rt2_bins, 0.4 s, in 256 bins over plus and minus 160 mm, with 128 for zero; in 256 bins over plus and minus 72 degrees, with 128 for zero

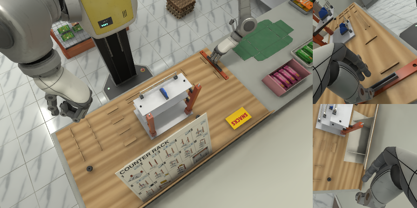R 584 -316 1306, 0 -65 -76, 53 64 -55, 14, tips 15 30 134, 17 72 135, 7 47 81, -11 43 71. L 472 457 856, 0 -2 -100, -1 100 -2, 24, tips 15 -30 134, 25 -70 136, 6 -71 136, -11 -71 132. Base. Camera 832 -191 1701, -33 19 -92, 54 84 -2

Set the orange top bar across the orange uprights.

0 128 128 128 128 128 128 222 128 128 128 128 128 128 128 128 128 128 128 128 129 126 128 128 128 128 195 128 128 128 128 128 128 128 128 128 128 128 128 128 128 128
